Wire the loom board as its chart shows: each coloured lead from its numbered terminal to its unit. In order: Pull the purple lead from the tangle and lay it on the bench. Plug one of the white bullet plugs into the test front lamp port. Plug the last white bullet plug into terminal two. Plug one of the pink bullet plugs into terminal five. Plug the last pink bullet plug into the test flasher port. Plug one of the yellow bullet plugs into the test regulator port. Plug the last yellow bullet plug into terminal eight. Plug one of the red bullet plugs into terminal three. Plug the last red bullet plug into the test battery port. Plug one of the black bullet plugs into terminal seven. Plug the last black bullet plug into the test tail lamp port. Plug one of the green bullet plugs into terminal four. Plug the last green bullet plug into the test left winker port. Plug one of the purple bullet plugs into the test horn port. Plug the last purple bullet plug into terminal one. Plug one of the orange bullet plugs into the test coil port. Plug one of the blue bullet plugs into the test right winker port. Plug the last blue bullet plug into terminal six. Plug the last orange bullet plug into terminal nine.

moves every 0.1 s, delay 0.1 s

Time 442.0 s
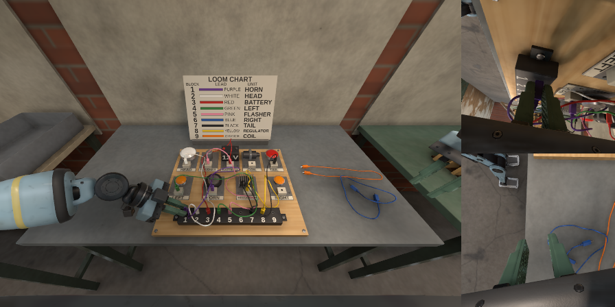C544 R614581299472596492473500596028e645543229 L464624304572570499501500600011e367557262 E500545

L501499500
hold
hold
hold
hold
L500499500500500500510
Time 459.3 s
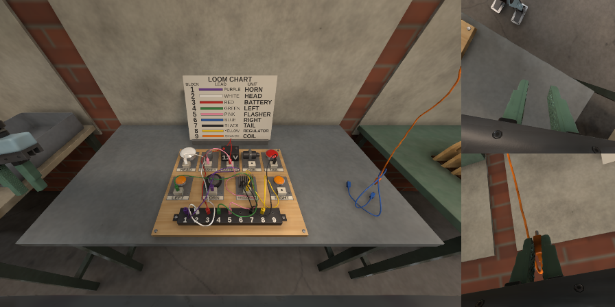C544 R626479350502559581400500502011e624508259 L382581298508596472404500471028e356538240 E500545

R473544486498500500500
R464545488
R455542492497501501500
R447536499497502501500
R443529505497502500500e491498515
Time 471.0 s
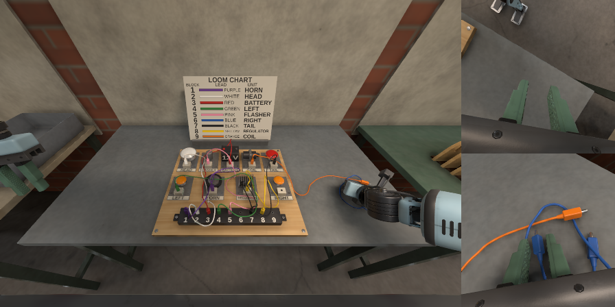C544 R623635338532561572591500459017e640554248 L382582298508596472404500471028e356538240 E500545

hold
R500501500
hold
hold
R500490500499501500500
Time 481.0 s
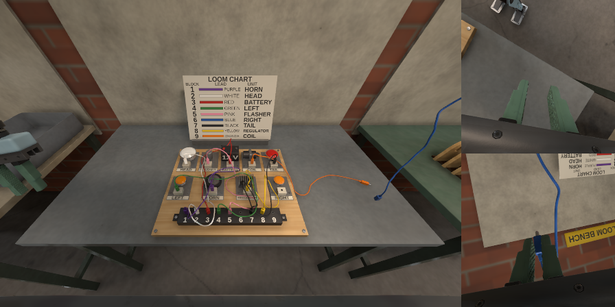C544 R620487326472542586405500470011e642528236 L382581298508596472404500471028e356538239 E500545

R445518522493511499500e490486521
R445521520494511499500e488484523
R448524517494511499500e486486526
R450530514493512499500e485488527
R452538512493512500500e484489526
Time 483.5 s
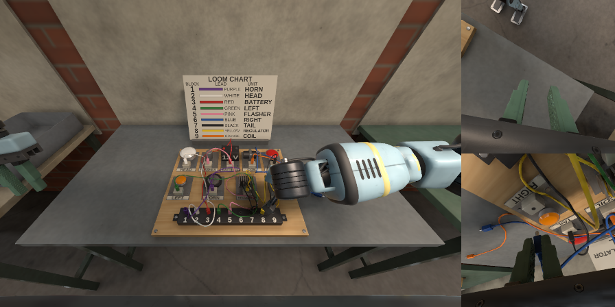C544 R547612325530579554413500549011e605548289 L382581298508596472404500471028e356538239 E500545

R500520499
R500510499
hold
hold
hold
R500504500501501499500
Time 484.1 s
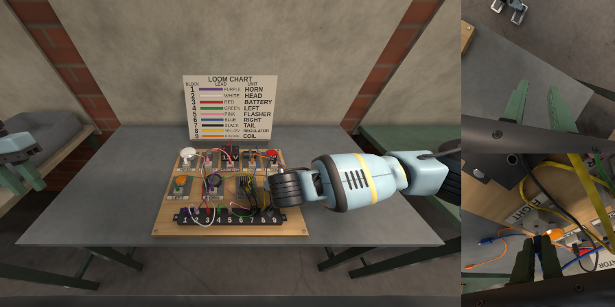C544 R547619324530579553413500549011e604553289 L382581298508596472404500471028e356538239 E500545

R499508500
R499510500501500499500
R500509501
R500510500
R500512500
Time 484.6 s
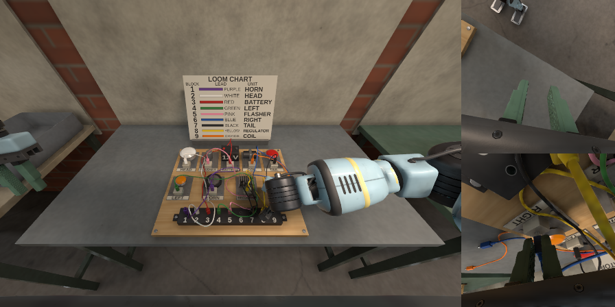C544 R546622325532578555413500550011e602555289 L382581298508596472404500471028e356538239 E500545

hold
hold
R500503500
R500500500
hold
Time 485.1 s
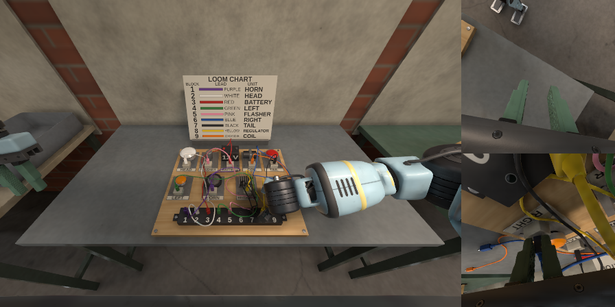C544 R546624325532577555413500550011e602557289 L382581298508596472404500471028e356538240 E500545

hold
hold
R500500500500500500510
hold
hold
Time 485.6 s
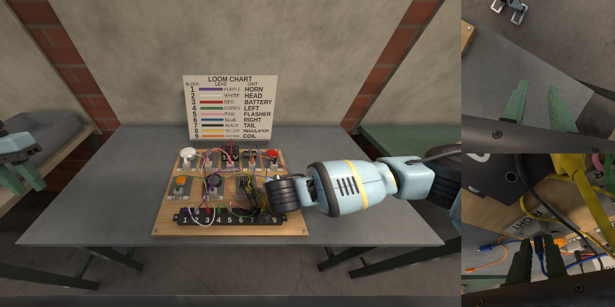C544 R546624324532578554413500550021e602556289 L382581298508596472404500471028e356538239 E500545

hold
R500498499
R497490495e500493501
R494479491499499501500e500487501
R494469489497496502500e507480498
R498463490494491503507
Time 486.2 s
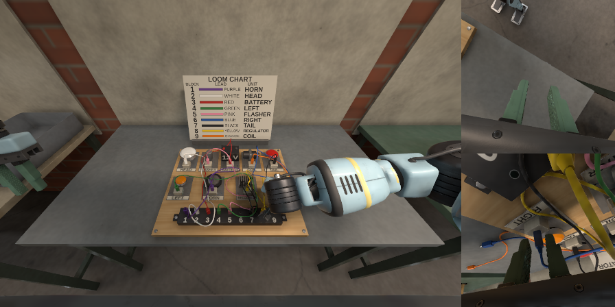C544 R545619323531578554413500549021e602554289 L382581298508596472404500471028e356538239 E500545

R505464494489485505500
R512471497484480506500
R518482499482477505500
R521493499482477504500
R524500499482477502500
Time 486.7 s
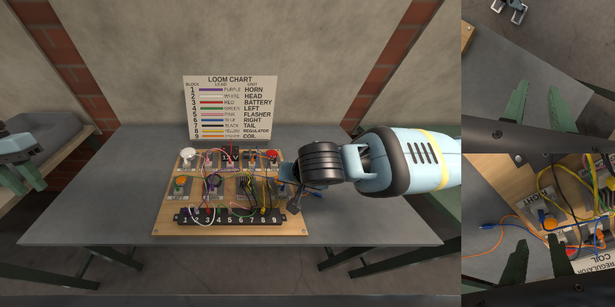C544 R549604320510590542402500522028e618543279 L382581298508596472404500471028e356538240 E500545

R525502499482477501500
R527503498481476499500
R528502498481476497500
R528502498482477495500e500495500
R529502498483477494500
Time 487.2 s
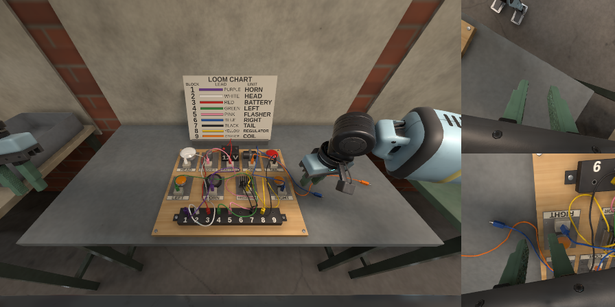C544 R563604319498599510402500479028e627542269 L382581298508596472404500471028e356538239 E500545

R529501499483477492500
R530500499483476491500
R531500499485477490500
R532500500486477488500
R532500501487477487500
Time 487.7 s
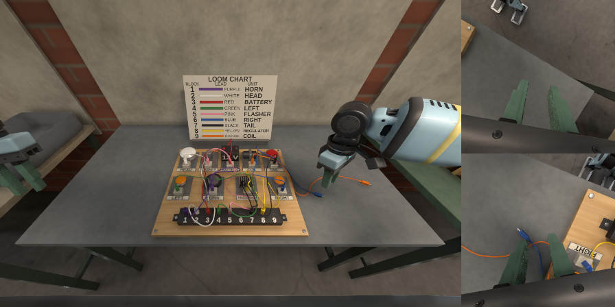C544 R579604318514597481420500440028e624540273 L382581298508596472404500471028e356538239 E500545

R531499502488477486500e489494510
R532499502488477485500e489488509
R532499503490477484500e490487508
R531503503492477483500e493494506
R530506505493476483500e494498505
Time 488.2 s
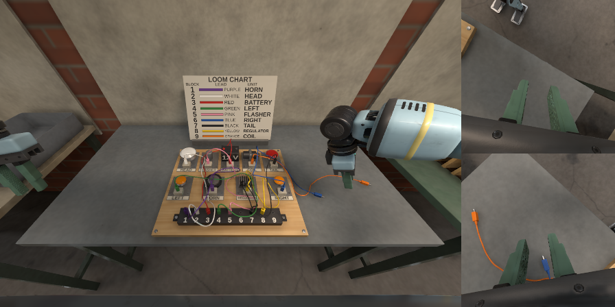C544 R596604319547584474452500412028e619537277 L382581298508596472404500471028e356538239 E500545

R526511505495477483500
R522516505496480484500
R515516503498485488500
R509511503499490492500
R505506501500494496500
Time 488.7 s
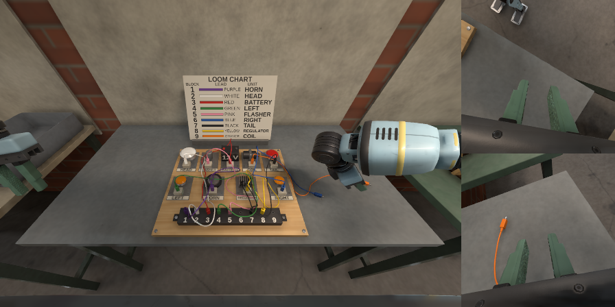C544 R608610321576565490488500401028e616538280 L382581298508596472404500471028e356538239 E500545

hold
hold
hold
R492501502500502500500
R483502504500505501500
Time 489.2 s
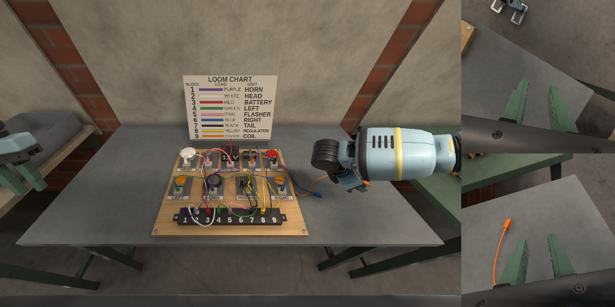C544 R610612321578562494493500400028e616539280 L382581298508596472404500471028e356538239 E500545

R472503507500507502500
R462503510501510503500e472505520
R453504511501512504500e464507523
R448505513501513505500e461510522
R451508512501512505500e459507520
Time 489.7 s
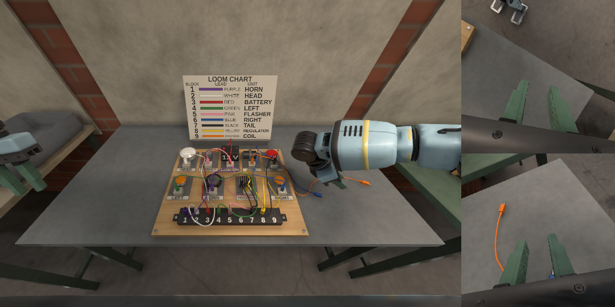C544 R593613325574565483478500402028e604542289 L382581298508596472404500471028e356538239 E500545

R459511510501511504500e462505516
R472510507501508502500
R483509504501505501500
R493505502501502501500
hold
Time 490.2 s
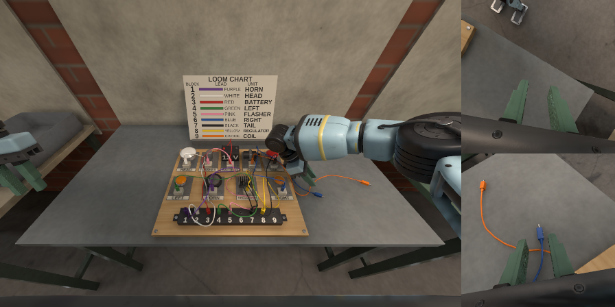C544 R574618330567569472461500408028e587546296 L382581298508596472404500471028e356538239 E500545

hold
R508508497500500501500
R516518494500501501500
R522526491500501501500
R523528490501501501500
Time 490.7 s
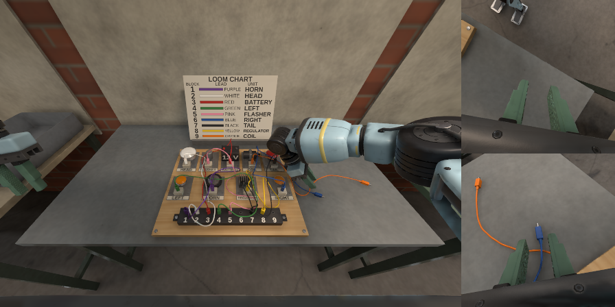C544 R577622329565570472460500408028e589548296 L382581298508596472404500471028e357538239 E500545

R518527492
R511523496e503509498
R504515499
R501508500
R500503500
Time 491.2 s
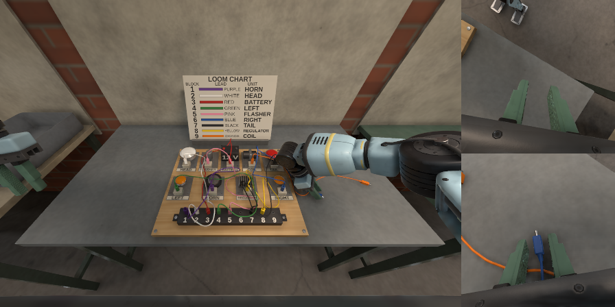C544 R585634326564571471459500409028e593553294 L382581298508596472404500471028e356538239 E500545

R500501500
hold
R500501500500500500472
hold
hold
hold
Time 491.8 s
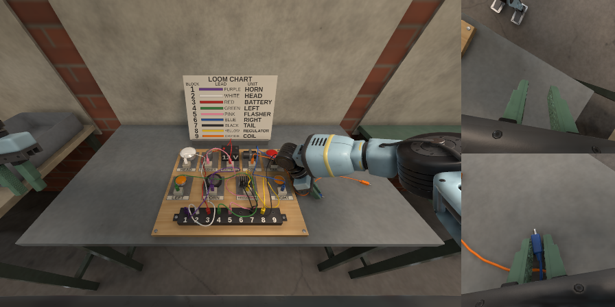C544 R585635326564571471459500409012e593554294 L382581298508596472404500471028e357538240 E500545

hold
R501501500
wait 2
R499491499501501502500
R497480499502503504500
R493463498503505506500
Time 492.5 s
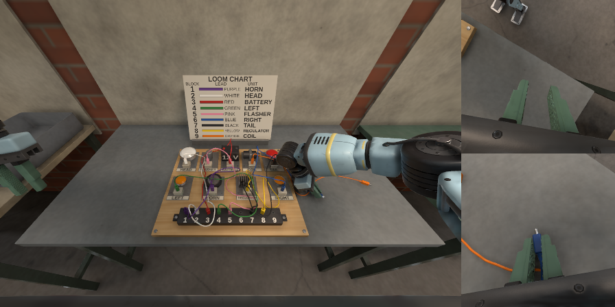C544 R584632325563572472458500409011e594553293 L382581298508596472404500471028e356538239 E500545

R490451496503507508500
R487442496505509510500e522466488
R485440495506510511500e519464487
R479439493508511513500e517460485
R472444491509513515500e515463484
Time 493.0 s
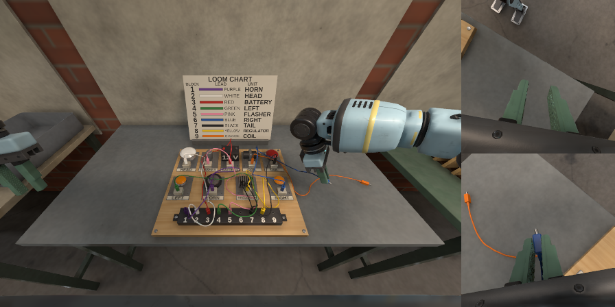C544 R578605324545585471446501416011e605538288 L382581298508596472404500471028e356538239 E500545

R464454489512515516500e515473484
R458463488514517517500e515483484
R455476486515517516500e514489486
R452484486517518516500e512495489
R451490486518518515500e509501493
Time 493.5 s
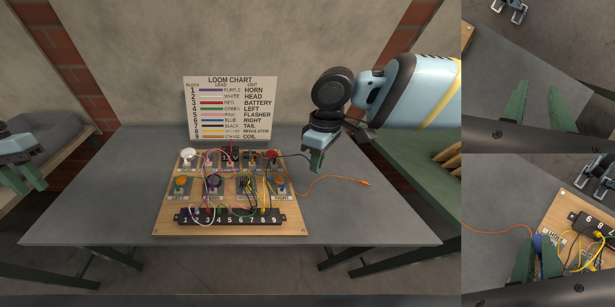C544 R557585317512598487424501435011e612525280 L382582298508596472404500471028e356538240 E500545

R452492487519517514500e504499496
R451492487520517513500e497491499
R452491487521517511500
R453491488521516510500
R453493488522516508500
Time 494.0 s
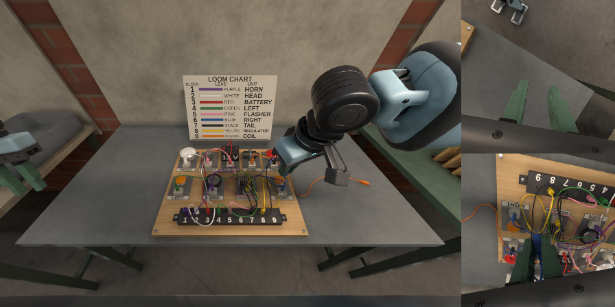C544 R532579310492597524407501463011e612521279 L382581298508596472404500471028e356538239 E500545

R456499488522517506500
R459508488522517505500
R466527490520515505500
R475545493517512503500e434518527
R486558497512508502500e446532524
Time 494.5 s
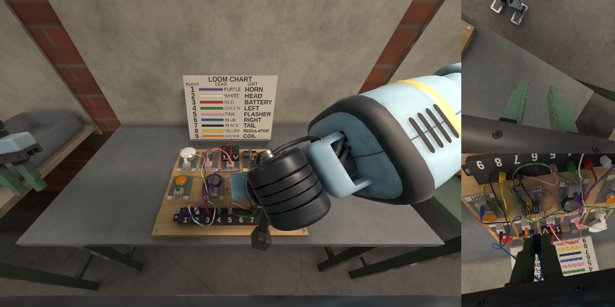C544 R511586304495580560400501492011e587516291 L382581298508596472404500471028e357538240 E500545

R493560499507505501500e461542517
R498555499504504501500e473542512
R500544500503502500500e482534507
R500536499e488528504
R500526500e493519502
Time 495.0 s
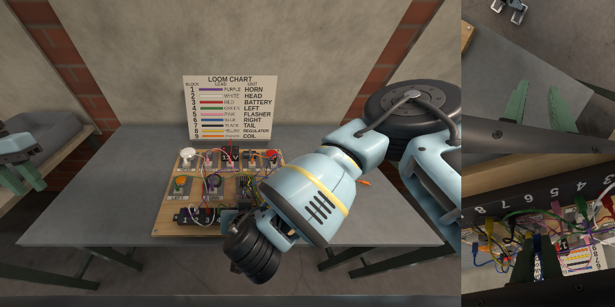C544 R508614303500572569400500499011e566534299 L382581298508596472404500471028e356538239 E500545

R501513500
hold
R500500500
hold
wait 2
R500505500
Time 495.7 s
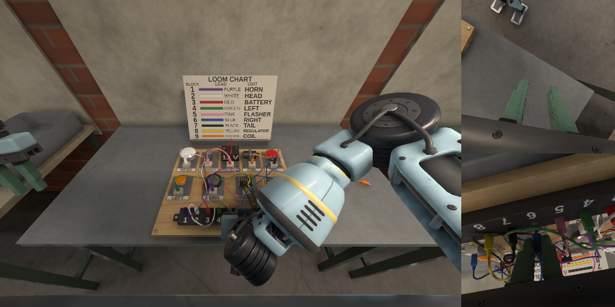C544 R508619303500572569400500499011e565540300 L382581298508596472404500471028e356538239 E500545

R500510500
R500512500499500500500
R500510500
R500512500
R500515500
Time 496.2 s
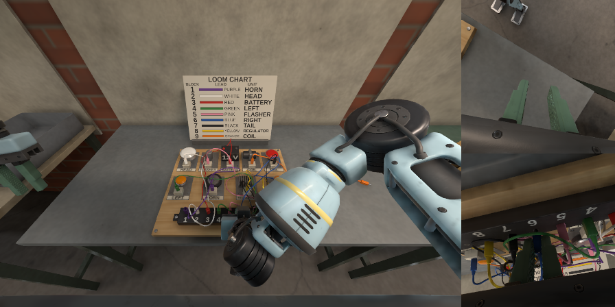C544 R507622304500571570400500500011e564542300 L382581298508596472404500471028e356538240 E500545

R500516500497500500500
hold
R500509501
R500506500e502498500
R500505500
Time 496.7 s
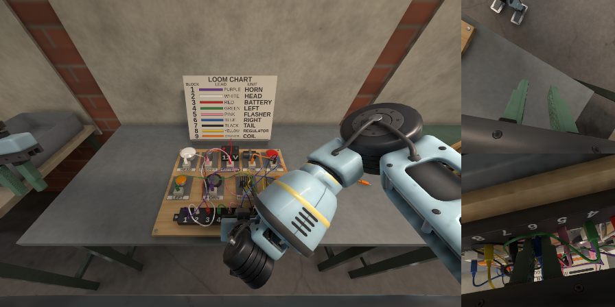C544 R507623304500571570400500500011e563544300 L382581298508596472404500471028e356538240 E500545

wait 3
R500503500499500500500
R500501500500500500500
hold
hold
R500499501
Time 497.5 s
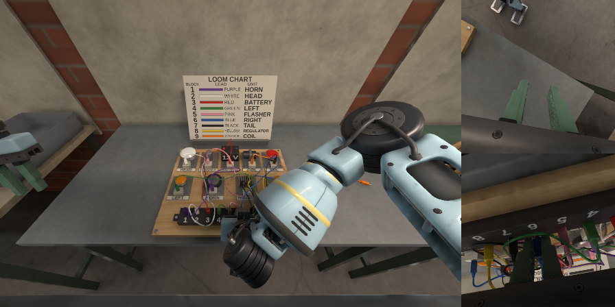C544 R508623303500572570400500500011e563543300 L382581298508596472404500471028e356538239 E500545

R500498502499500500500
R501501502
R501505501
R500505500
hold
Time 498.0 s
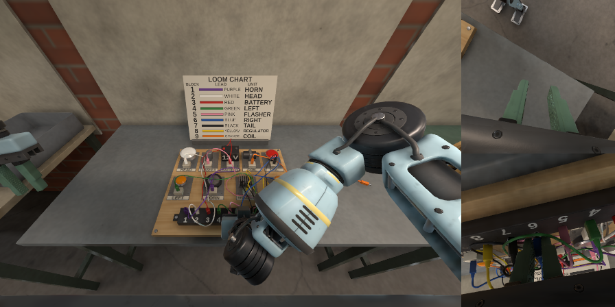C544 R508623304500572570400500500011e564543300 L382581298508596472404500471028e356538239 E500545

hold
R500505499
R500508499
R500510499
R500511499498499500500
R500510499
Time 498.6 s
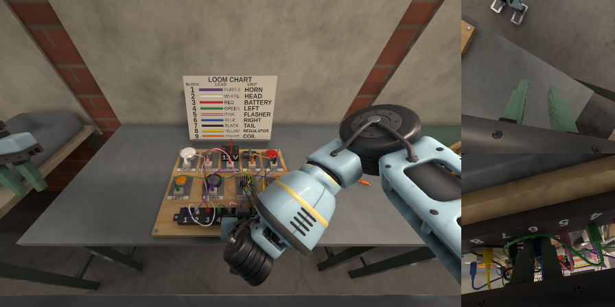C544 R508625305500571571400500500011e563545300 L382581298508596472404500471028e356538240 E500545

hold
R500505499e499499500
R500502499
hold
R500501499
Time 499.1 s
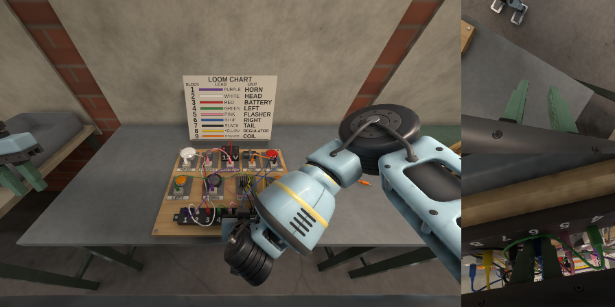C544 R508625304500572570400500500011e563544300 L382581298508596472404500471028e356538239 E500545

hold
hold
R500501499500500500500
R500501500500500500510
R500501500500500500506
hold
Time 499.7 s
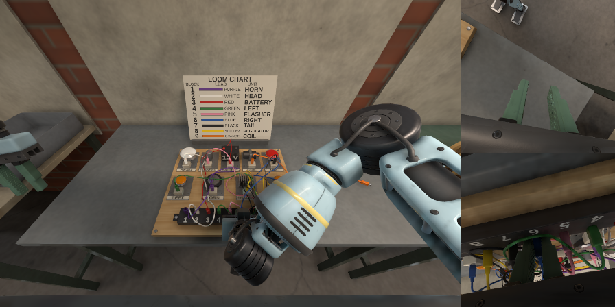C544 R508625304500572570400500500017e564544300 L382581298508596472404500471028e356538239 E500545

hold
R500500500
R500498500
R500495500
hold
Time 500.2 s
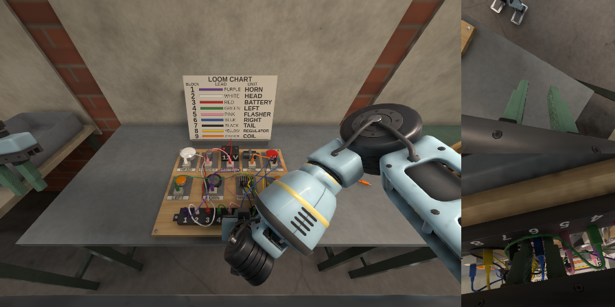C544 R508625304500572570400500500017e564544300 L382581298508596472404500471028e356538239 E500545

hold
R500500500
R500500500500500500483
hold
hold
hold
